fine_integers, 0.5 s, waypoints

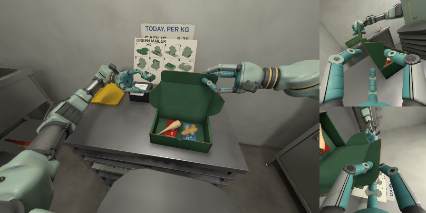R 506 -65 1104, 22 96 -20, 66 0 75, 0, tips 0 -8 145, 1 8 146, -6 2 145. L 529 179 1023, -34 -94 2, -94 34 6, 60, tips 0 38 146, 33 -19 147, -33 -19 147. Base. Head 11 41. Camera 107 17 1302, 73 15 -66, 20 -98 0
50567,-6502,110434,-9930,-19899,-17738,0,0,-819,14529,132,844,14551,-565,240,14546,52914,17897,102325,9647,-13023,9134,6000,0,3843,14625,3267,-1896,14653,-3266,-1902,14662,0,0,0,1998,7219

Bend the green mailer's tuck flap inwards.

49259,-6577,106289,-6389,-22365,-21422,4231,0,2070,12443,-2947,-1733,11013,2852,-1622,11077,53013,17842,102280,9655,-13019,9123,6019,0,3826,14623,3280,-1947,14645,-3271,-1916,14655,-3,23,1,1991,7221
